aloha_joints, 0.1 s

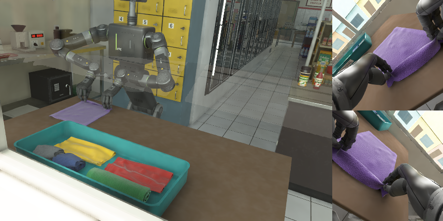R joints 67 40 -116 130 2 -82 104, 342 -109 826, 15 0 -99, 98 12 15, 0, tips 14 38 124, 22 51 126, 4 50 126, -12 47 122, -28 49 109. L joints 49 36 -95 127 -1 -86 88, 344 69 824, 16 0 -99, -98 13 -16, 0, tips 12 -46 122, 23 -55 125, 4 -58 126, -13 -49 122, -28 -51 109. Torso joints 334. Base. Camera 1576 1057 1463, -84 -39 -38, -46 89 9
[0.849, 0.632, -1.661, 2.218, -0.025, -1.504, 1.541, 0.00, 0.012, -0.046, 0.122, 0.023, -0.055, 0.125, 0.004, -0.058, 0.126, -0.013, -0.049, 0.122, -0.028, -0.051, 0.109, 1.177, 0.700, -2.024, 2.276, 0.034, -1.435, 1.821, 0.00, 0.014, 0.038, 0.124, 0.022, 0.051, 0.126, 0.004, 0.050, 0.126, -0.012, 0.047, 0.122, -0.028, 0.049, 0.109, 0.334, 0.000, 0.000, 0.000]

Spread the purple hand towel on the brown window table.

[0.846, 0.631, -1.674, 2.217, -0.046, -1.505, 1.551, 0.00, 0.020, -0.073, 0.106, 0.020, -0.036, 0.117, 0.005, -0.044, 0.120, -0.013, -0.050, 0.122, -0.028, -0.051, 0.109, 1.166, 0.699, -2.032, 2.275, 0.008, -1.442, 1.828, 0.00, 0.020, 0.074, 0.105, 0.019, 0.029, 0.115, 0.005, 0.039, 0.119, -0.012, 0.047, 0.122, -0.028, 0.050, 0.109, 0.333, 0.000, 0.000, 0.000]
